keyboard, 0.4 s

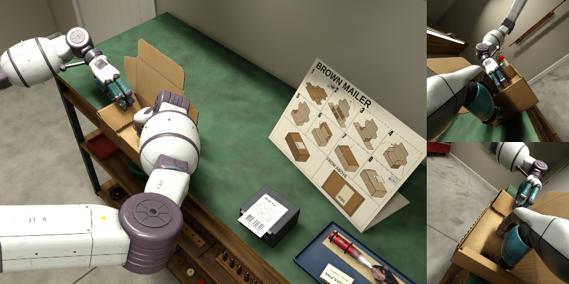R -202 1002 936, 5 100 5, -68 -1 73, 56, tips 21 20 153, 30 97 154, 6 96 155. L -312 963 1074, 41 86 -30, -58 50 65, 25, tips 22 -36 152, 30 -80 155, 6 -82 154. Base. Camera 1866, -1 73 68, 100 1 0

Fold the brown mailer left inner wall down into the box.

R> z3 index 1 -2 1 L> d2 f8 w1 i8 j7 x20 thumb 0 -5 -1 index 0 3 -1 middle 0 1 0
